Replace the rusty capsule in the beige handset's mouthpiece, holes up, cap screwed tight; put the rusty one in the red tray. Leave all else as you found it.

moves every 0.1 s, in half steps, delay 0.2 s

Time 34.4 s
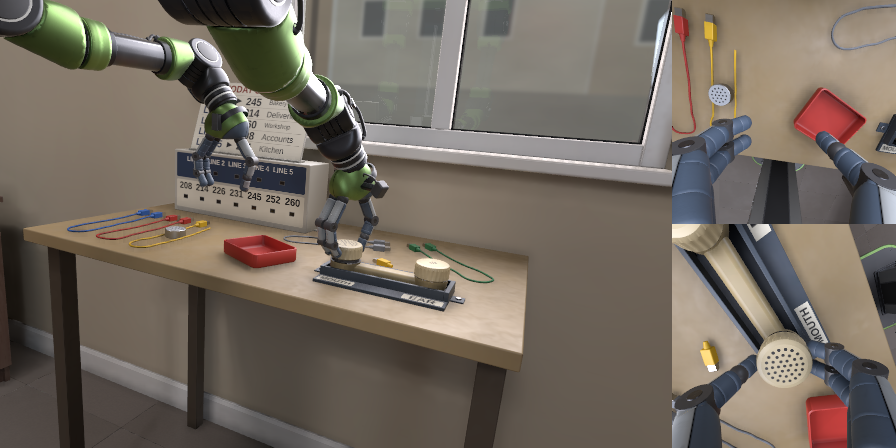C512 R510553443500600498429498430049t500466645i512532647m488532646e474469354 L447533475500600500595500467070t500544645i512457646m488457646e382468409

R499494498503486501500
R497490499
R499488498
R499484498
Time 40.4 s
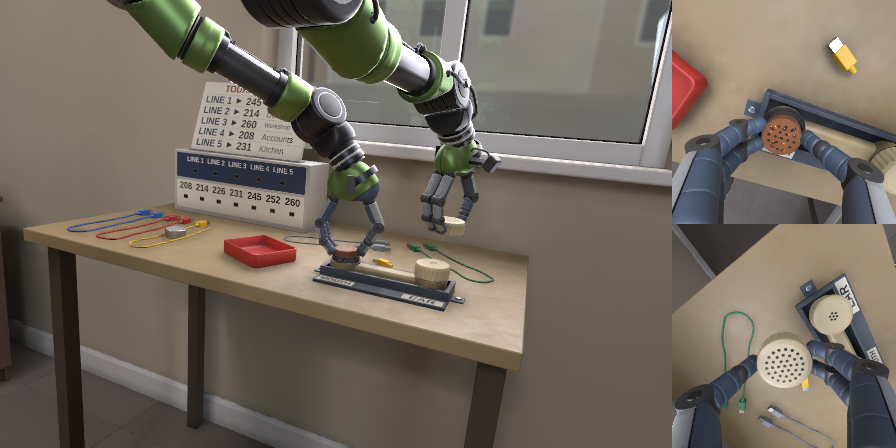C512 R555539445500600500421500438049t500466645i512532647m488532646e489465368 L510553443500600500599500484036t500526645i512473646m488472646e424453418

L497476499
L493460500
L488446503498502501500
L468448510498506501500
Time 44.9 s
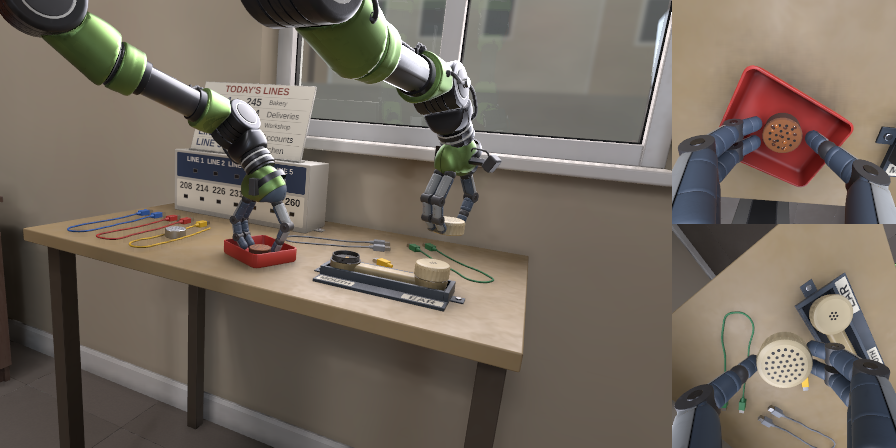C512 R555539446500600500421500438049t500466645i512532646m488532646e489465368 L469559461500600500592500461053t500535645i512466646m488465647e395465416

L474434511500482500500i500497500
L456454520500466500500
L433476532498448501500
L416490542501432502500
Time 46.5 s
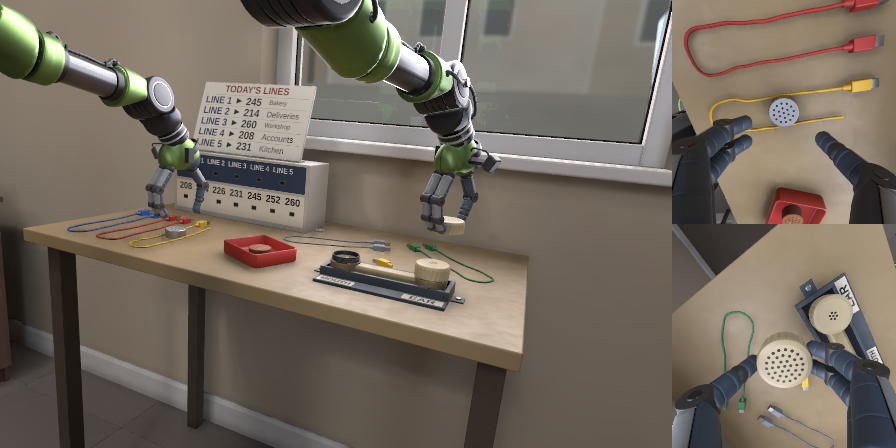C512 R555539446500600500421500438049t500466645i512532646m488532646e489465368 L418553488500600500560500580068t500543645i512458646m488458646e375469399

hold
hold
hold
hold
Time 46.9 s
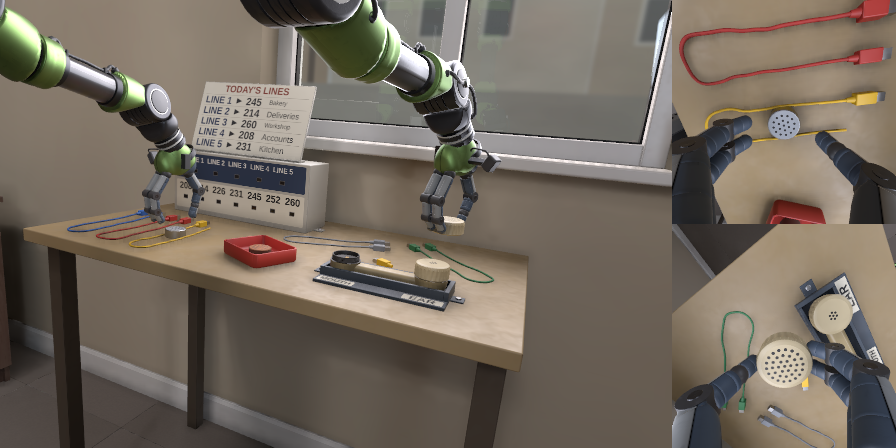C512 R555539446500600500421500438049t500466645i512532646m488532646e489465368 L417554489500600500560500580068t500543645i512458646m488458646e375469399

hold
L499516498t500495500i500505500m500505500
L500534500
L500542500502500499500t500495500i500505500m500505500
L502538499t500495500i500505500m500505500
L499524498t500495500i500505500m500505500
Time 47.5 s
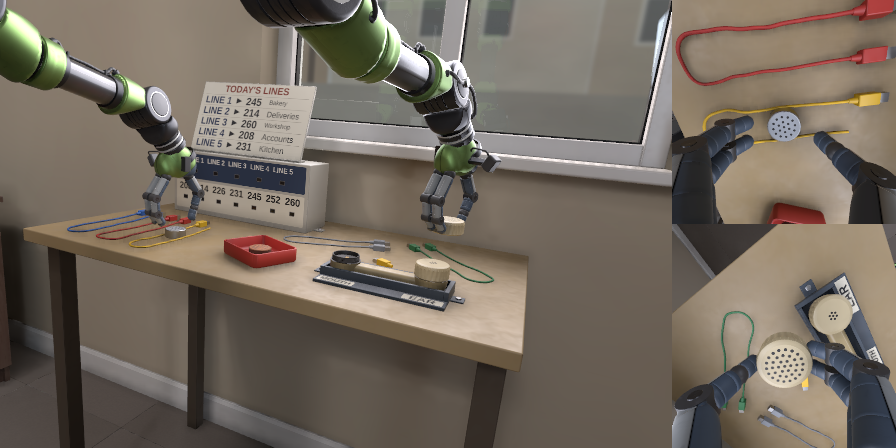C512 R555539446500600500421500438049t500466645i512532646m488532646e489465368 L417557489499600500560500580063t500540645i512460646m488460646e376469400

L499512498t500495500i500505500m500505500
Lt500495500i500505500m500505500
Lt500495500i500505500m500505500
Lt500495500i500505500m500505500
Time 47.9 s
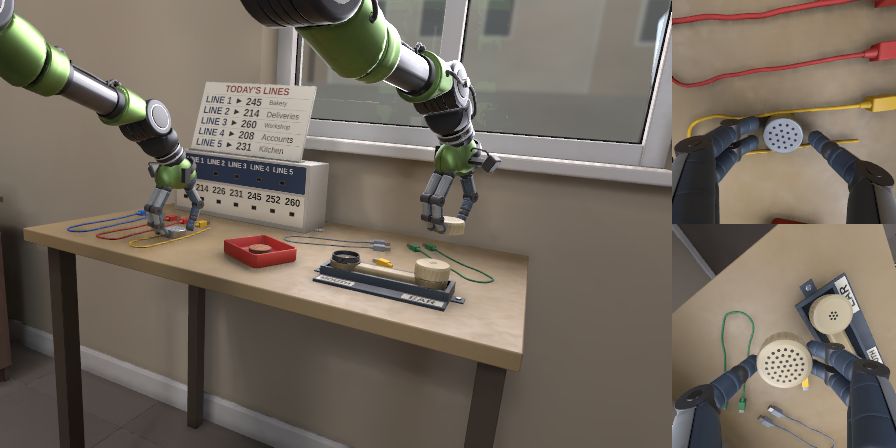C512 R555539446500600500421500438049t500466645i512532646m488532646e489465368 L417562489500600500560500580052t500535645i512465646m488466646e376469402

Lt500495500i500505500m500505500
Lt500495500i500505500m500505500
Lt500495500i500505500m500505500
Lt500501500i500501500m500501500
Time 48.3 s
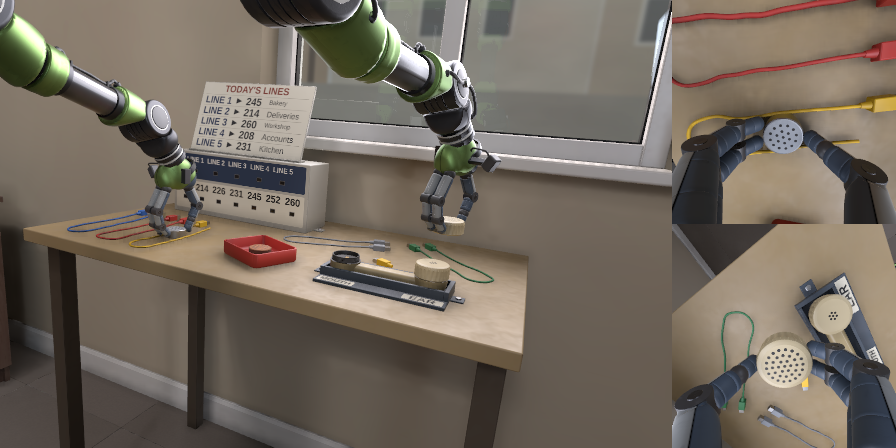C512 R555539446500600500421500438049t500466645i512532646m488532646e489465368 L417562489500600501560500580041t500529645i512471646m488471647e376469402

Lt500496499i500503499m500503499
Lt500490497i500507498m500507498
Lt500485496i500509498m500510498
Lt500487496i500509498m500509498
Li500510498m500510498
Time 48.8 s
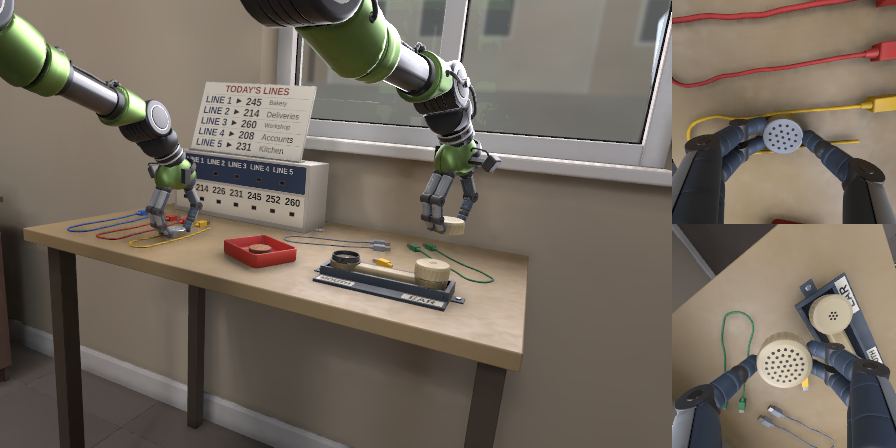C512 R555539446500600500421500438049t500466645i512532646m488532646e489465368 L417562489500600501560500580036t500527645i512473646m488473646e376469402

Lm500511497
Lt500488497
L499486498
L499464498
L502436496498502501500
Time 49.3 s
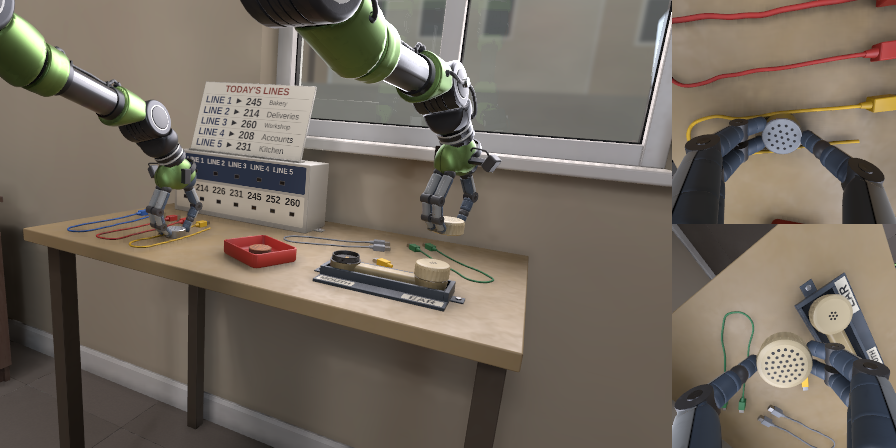C512 R555539446500600500421500438049t500466645i512532646m488532646e489465368 L417562489500600501560500580036t500526645i512473647m488473646e376469402

L512410493498504501500
L530406484500510500500
L552420471500518500500
L581446456499528498500
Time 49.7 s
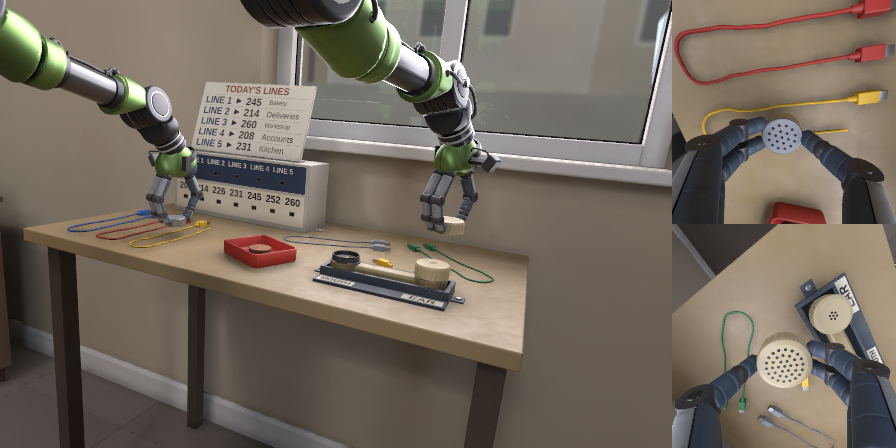C512 R555539446500600500421500438049t500466645i512532646m488532646e489465368 L418553488500600500560500580036t500526645i512473647m488473646e375469399

L608472439499538498500
Rt500525493 L626490430499544498500
L636500424500548500500
L641502424500548500500
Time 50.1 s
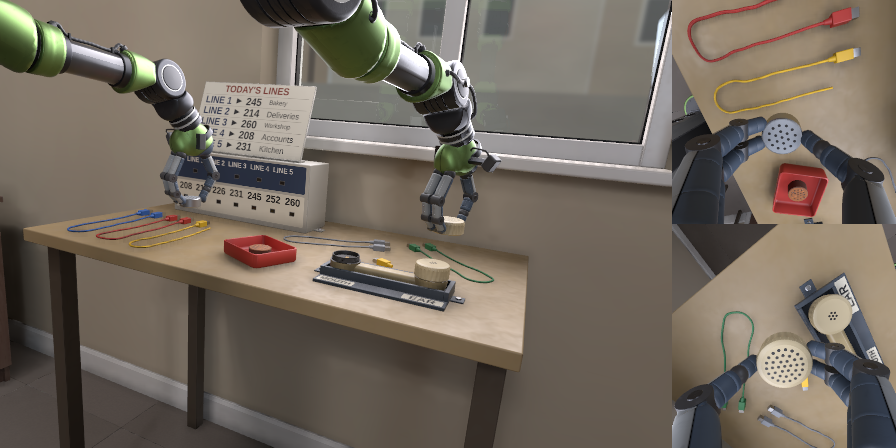C512 R555539446500600500421500438049t500466645i512532646m488532646e489465368 L430543482500600500571500571036t500526645i512473647m488473646e374469397

L643500423499548498500
L642500421497548499500
L643500423499548498500
L643502423499548498500
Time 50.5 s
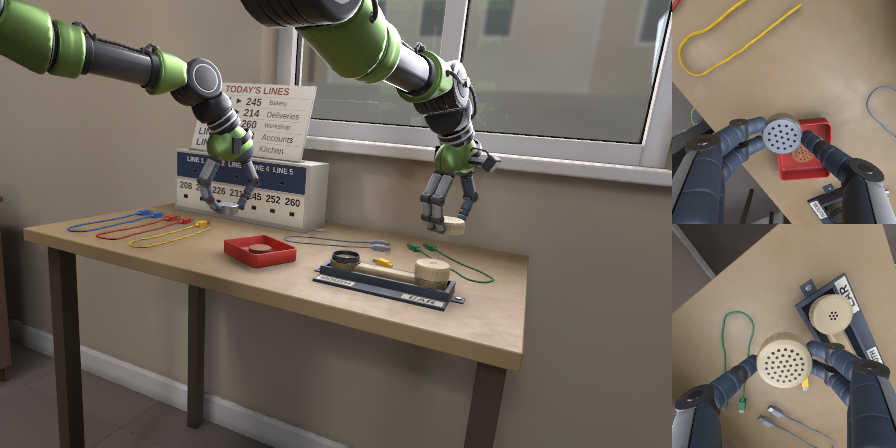C512 R555539446500600500421500438049t500466645i512532646m488532646e489465368 L453543469499600501587500549036t500526645i512473647m488473646e377469401

L643502423499550498500
L643500423499550498500
L643500423499550498500
L634498428499546498500
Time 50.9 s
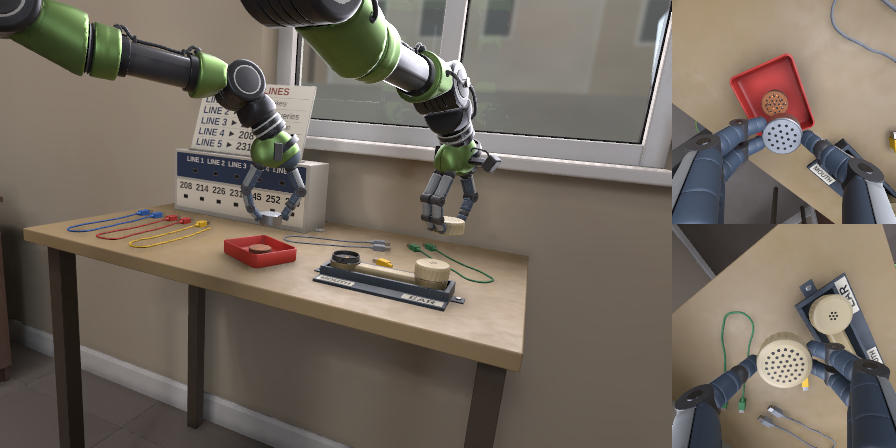C512 R555539446500600500421500438049t500466645i512532646m488532646e489465368 L480543455499600501598501519036t500526645i512473647m488473646e392467409

L619498435499540498500
L596498446499532498500
L571498459499524498500
L544498473499516498500
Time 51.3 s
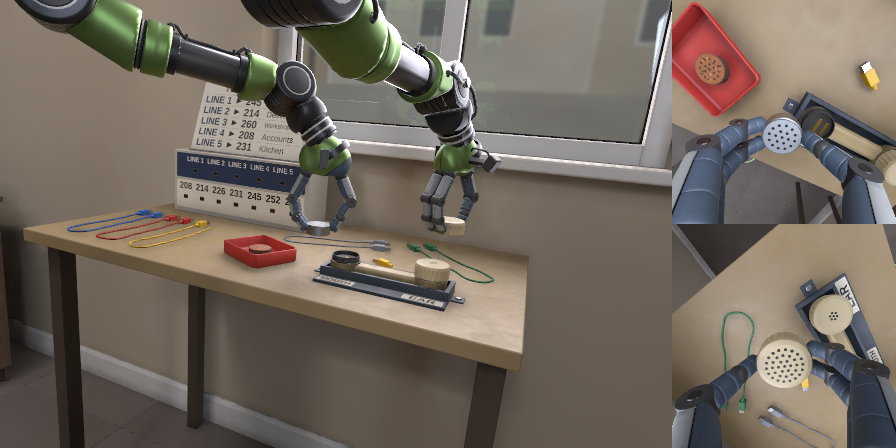C512 R555539446500600500421500438049t500466645i512532646m488532646e489465368 L499544444499600501600501495036t500526645i512473647m488473646e406463412

hold
hold
hold
L497498499499500498500
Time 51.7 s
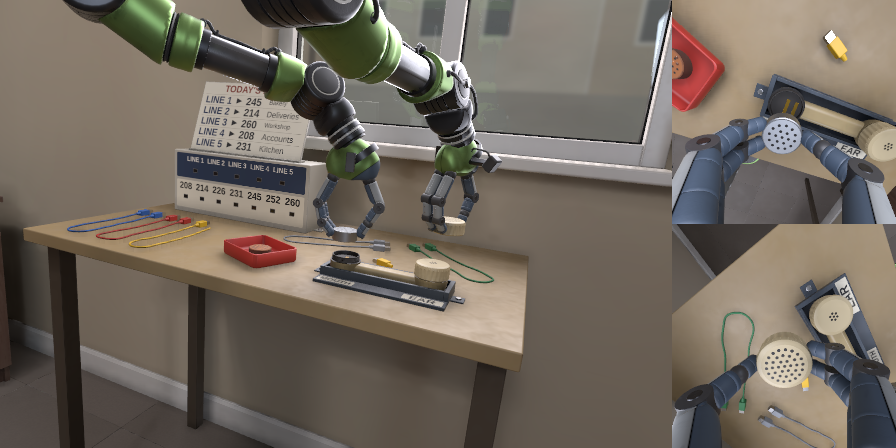C512 R555539445500600500421500438049t500466645i512532646m488532646e489465368 L509544438499600500599501484036t500526645i512473647m488473646e415459413

hold
hold
hold
L499510510
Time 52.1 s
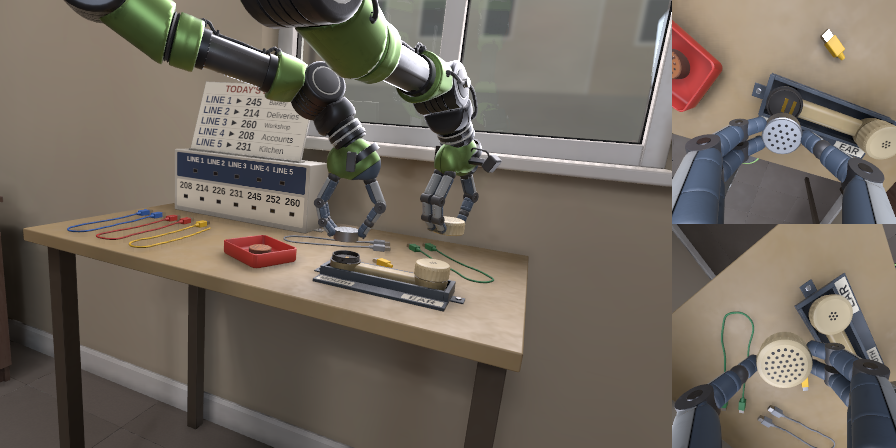C512 R555539445500600500421500438049t500466645i512532646m488532646e489465368 L510544438500600500599500484036t500526645i512473647m488473646e415459413

L502520522
L502530527
L501534525
L500530516
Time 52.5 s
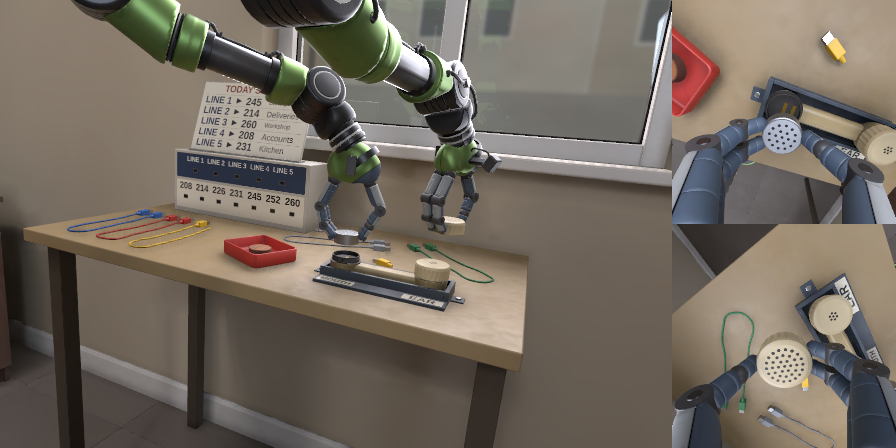C512 R555539445500600500421500438049t500466645i512532646m488532646e489465368 L510546440500600500599500484036t500526645i512473647m488473646e417458414

L500522507
L498516501
L497512499
L496512498
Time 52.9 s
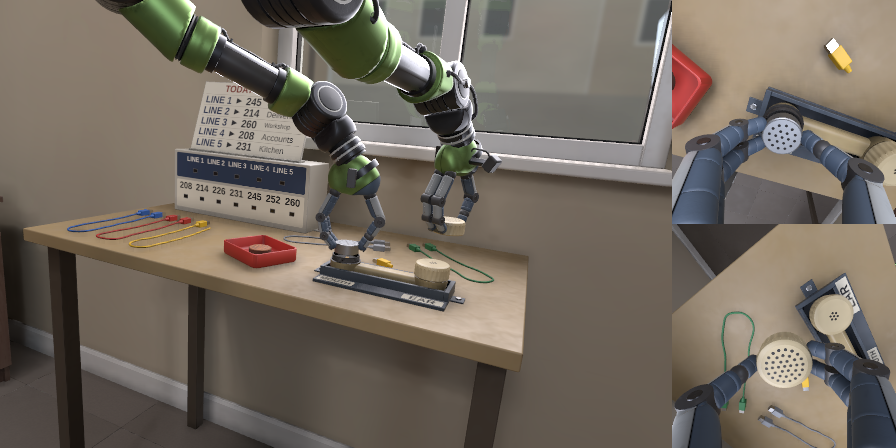C512 R555539446500600500421500438049t500466645i512532646m488532646e489465368 L511551443500600500599500484036t500526645i512473647m488473646e422454417

L497510499
L497506499
hold
hold
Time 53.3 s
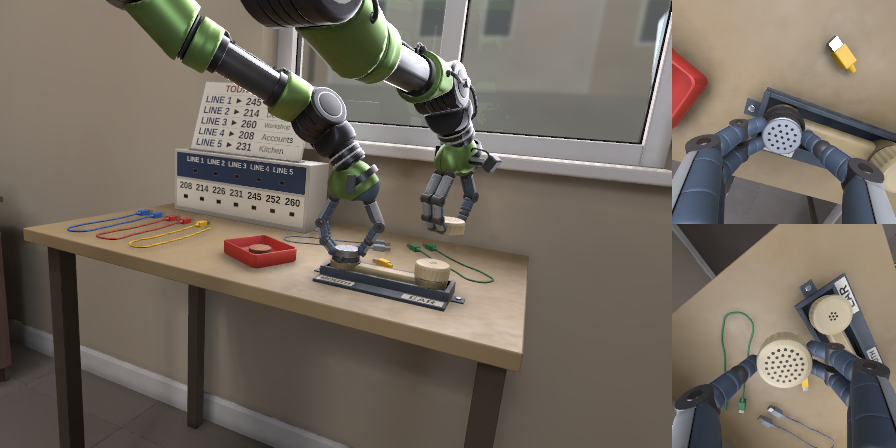C512 R555539445500600500421500438049t500466645i512532646m488532646e489465368 L511553443500600500599500484036t500526645i512473647m488473646e424453418

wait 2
Lt500494499i500506499m500505499
L496500498500500500500t500499500i500500501m500500501
Lt500501500i500498500m500498500
Lt500502500i500497500m500497500
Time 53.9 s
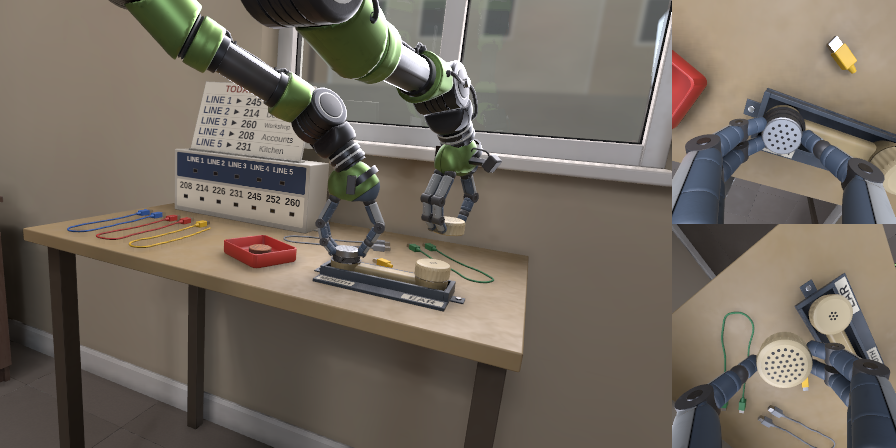C512 R555539445500600500421500438049t500466645i512532646m488532646e489465368 L511554443500600500599500484036t500527645i512473647m488473646e424453418

Lt500504500i500496500m500496500
L497494499t500509500i500492500m500492500
L497476499t500512500i500490500m500491500
R493498497 L494452501t500508500i500493500m500493500
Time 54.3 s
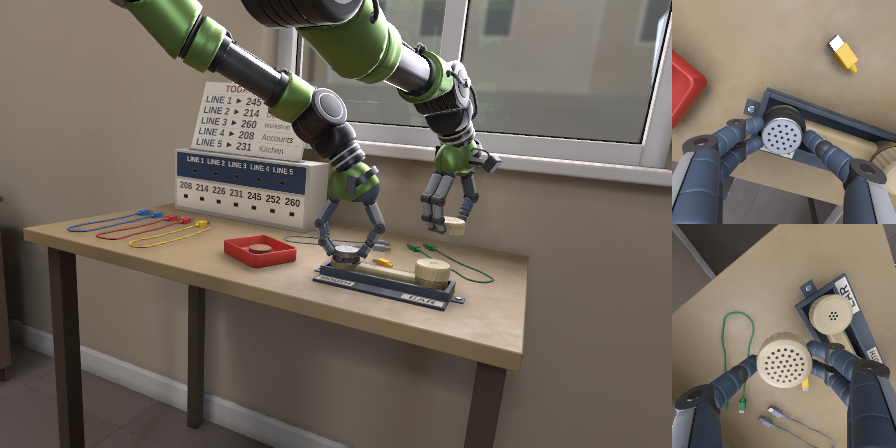C512 R555539445500600500421500438049t500466645i512532646m488532646e489465368 L511554443500600500599500484043t500530645i512470647m488470647e425452418

R480498486500498500500 L479436508
R463498473500496500500 L458432519
R441500456500492500500 L425444534
R424502443500490500500 L396460549
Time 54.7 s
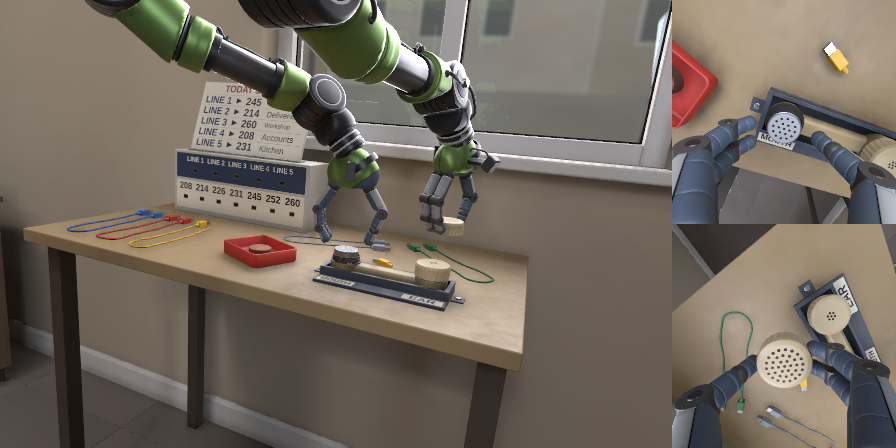C512 R554539445500600500422500438049t500466645i512532646m488532646e488465367 L509547444500600500599500484059t500539645i512462647m488462647e419456417

R418504438500490500500 L374472558
R421504440500490500500 L362476565
R436502452500492500500 L358478567
R453502465 L357478568
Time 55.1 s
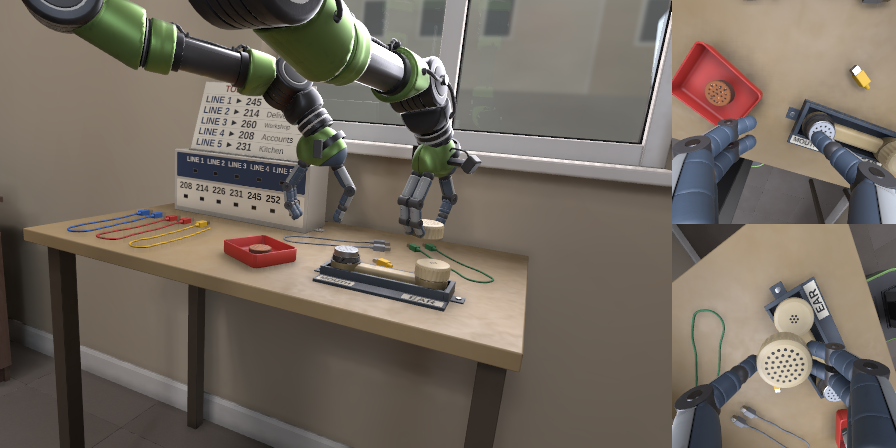C512 R542540436500600500425500434049t500466645i512532646m488532646e480468356 L493540452500600500599500484059t500539645i512462647m488462647e404463414

R471500480498496501500 L357480568
R487500489 L360480566
L369482561
L385482553
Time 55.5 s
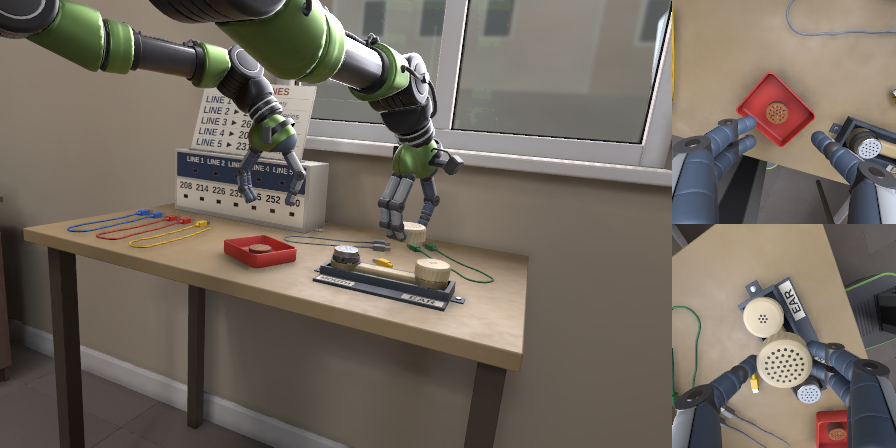C512 R534540430500600500427500431049t500466645i512532646m488532646e473469348 L466536466501600500599499484059t500539645i512462647m488462647e386468409

L411486542
L436490530
L464494517
hold
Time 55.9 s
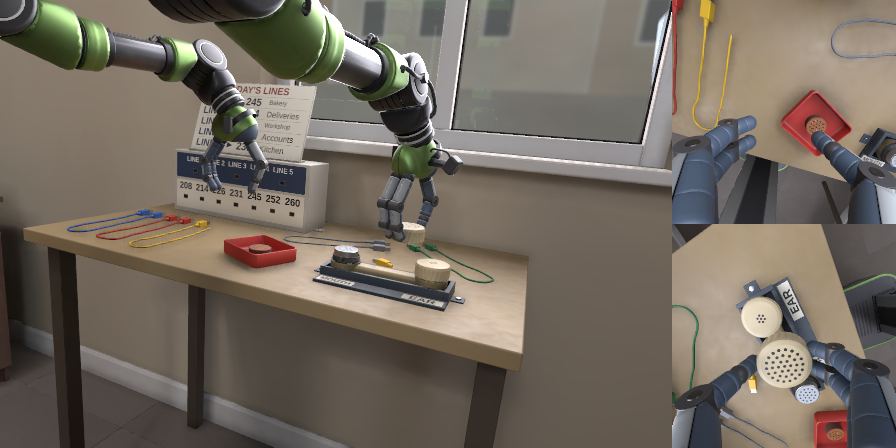C512 R534540430500600499428499431049t500466645i512532646m488532646e473469348 L451533473501600500599499484059t500539645i512462647m488462647e382468407

hold
L499498498
hold
hold
hold
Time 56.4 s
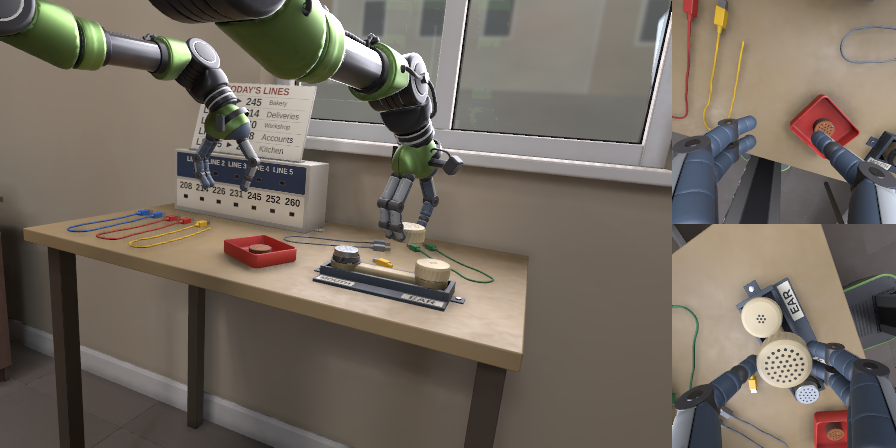C512 R534540430500600499428499431049t500466645i512532646m488532646e473469348 L448533475500600500599500484059t500539645i512462647m488462647e381469407

hold
hold
R501500497t500525494m500478494
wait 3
R482502509502496499500
R464506517503490501500
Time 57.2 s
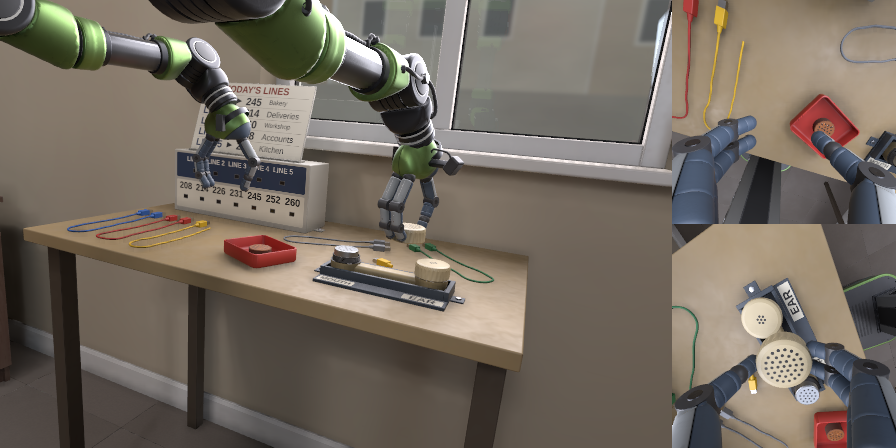C512 R534540430500600499428499431049t500466645i512532646m488532646e473469348 L448533475500600500599500484059t500539645i512462647m488462647e381469407

R439512530503482501500
R425514538502478499500
R414518543502474499500
R412518544500474500500
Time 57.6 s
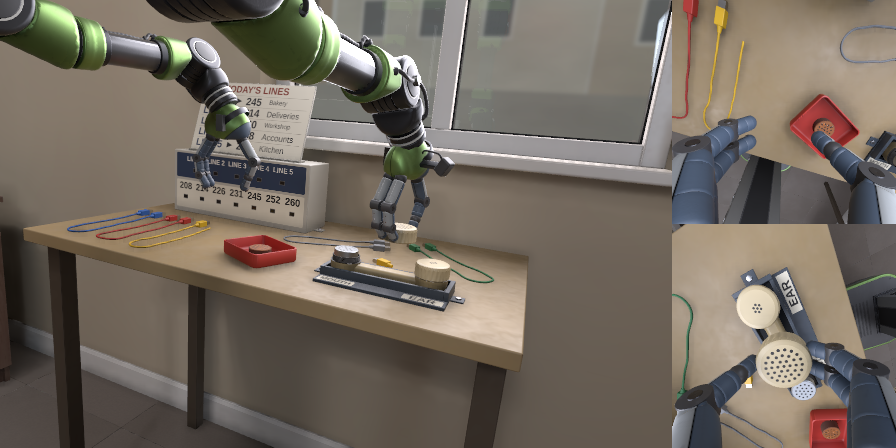C512 R530541433500600500431500428049t500466645i512532646m488532646e473469347 L448533475500600500599500484059t500539645i512462647m488462647e381469407

R422522541501476502500
R436524534501480502500
R457530522
R474532511500492500500
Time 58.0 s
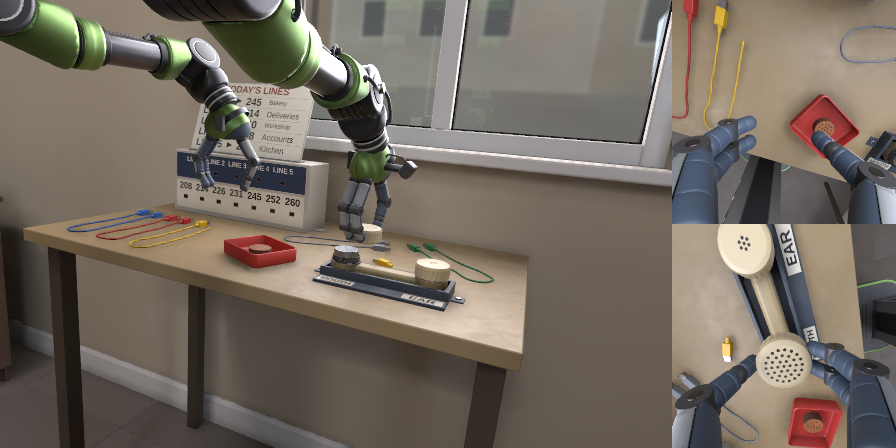C512 R516545440500600500442500418049t500466645i512532646m488532646e473469348 L448533475500600500599500484059t500539645i512462647m488462647e381469407

R489528505
R496524500
R499520498
R499518498
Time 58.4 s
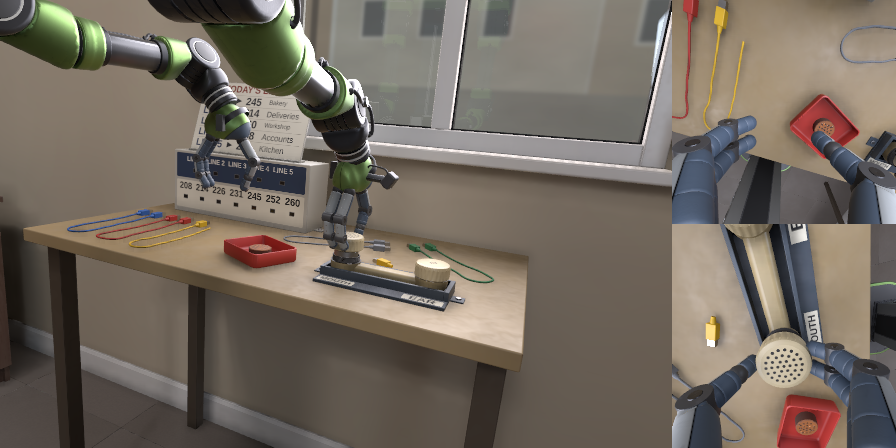C512 R510550443500600500447500415049t500466645i512532646m488532646e473469350 L448533475500600500599500484059t500539645i512462647m488462647e381469407

R501512497
hold
hold
hold
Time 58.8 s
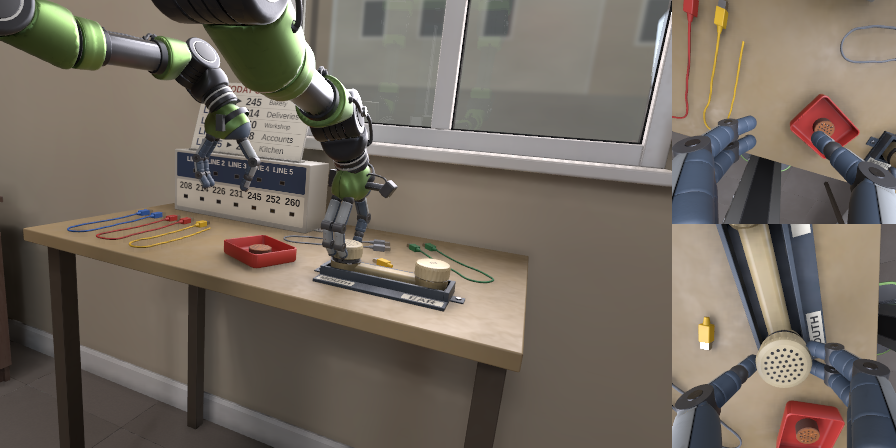C512 R510553443500600500448500415049t500466645i512532646m488532646e474469351 L448533475500600500599500484059t500539645i512462647m488462647e381469407

hold
R499500498500512500500
R499500498500526500500
R498502497500552500500
R498502497500576500500
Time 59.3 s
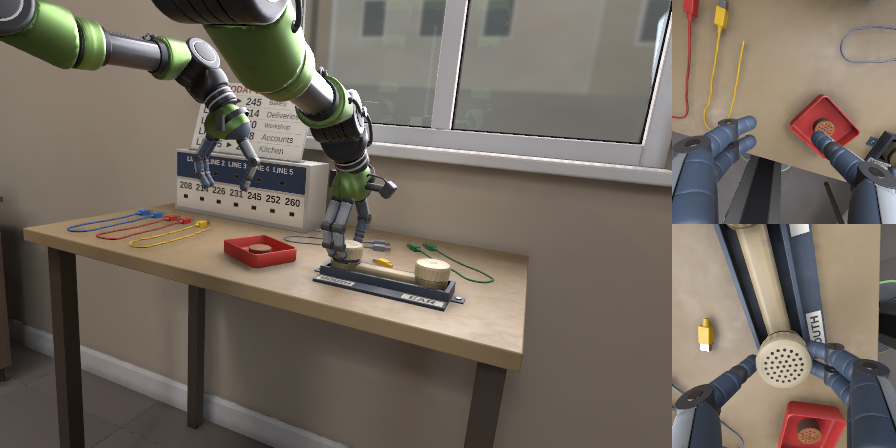C512 R510553443500600500445500417049t500466645i512531646m488532646e474469351 L447533475500600500599500484059t500539645i512462647m488462647e381469407

R499502498500602500500
R499502498500620500500
R499502498500632500500
R500502500499636498500
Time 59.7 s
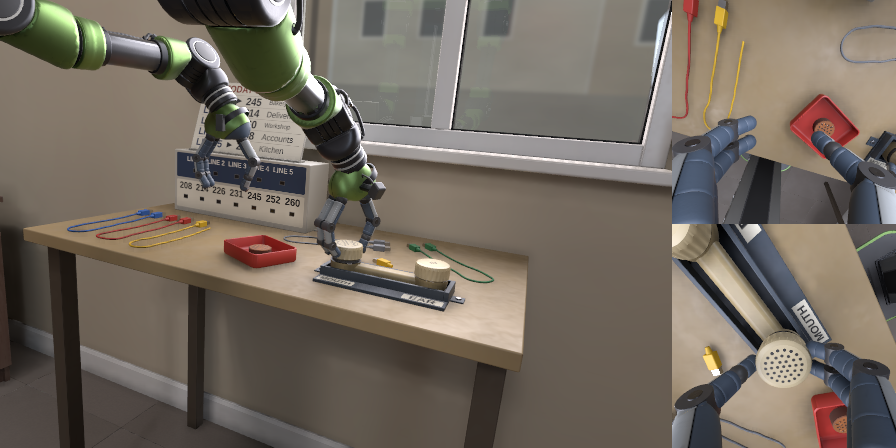C512 R510553443499600500410499457049t500466645i512531646m488531646e474468357 L448533475500600500599500484059t500539645i512462647m488462647e381469407

R500502500499638498500
R500500500499638498500
R499502498498638501500
R499500498498638501500
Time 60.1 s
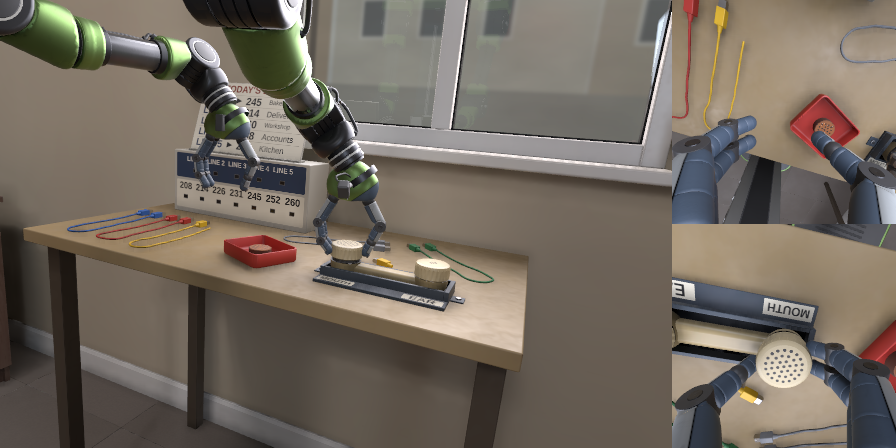C512 R510553443500600501406500533049t500466645i512531646m488531646e477465370 L447533475500600500599500484059t500539645i512462647m488462647e381469407

R499500498498638501500
R499502498498638501500
R501502497498638501500
R501500497499638503500
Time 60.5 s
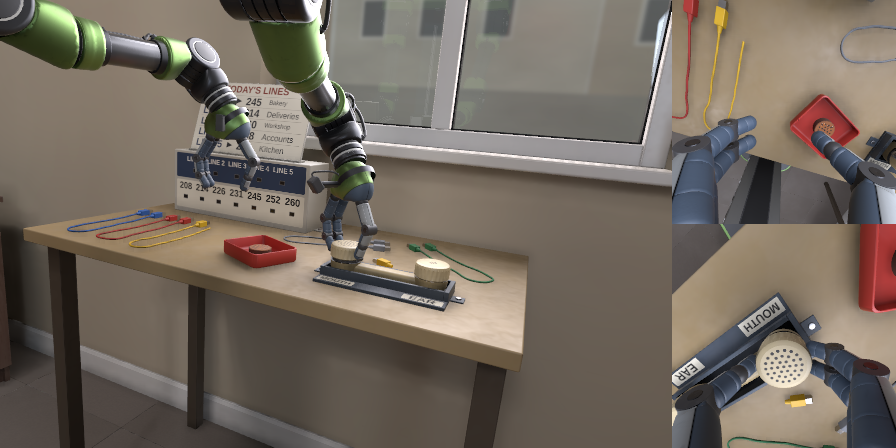C512 R510553444501600501449500586049t500466645i512531646m488531646e480462381 L448533475500600500599500484059t500539645i512462647m488462647e381469407

R501500497499640503500
R501500497499640503500
R501500497499638503500
R499502498501638502500
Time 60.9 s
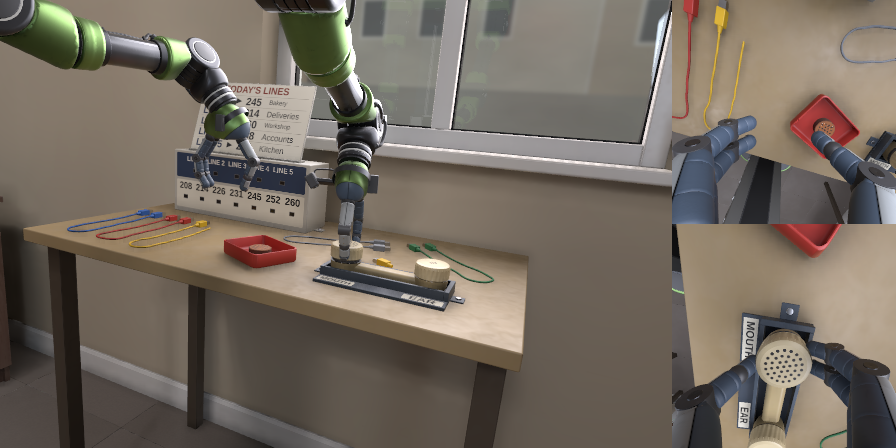C512 R510554444501600500525500597049t500466645i512531646m488531646e487457389 L447533475500600500599500484059t500539645i512462647m488462647e381469407

R498502497501638502500
R498502497501638502500
R498502497502638503500
R498502497503640501500
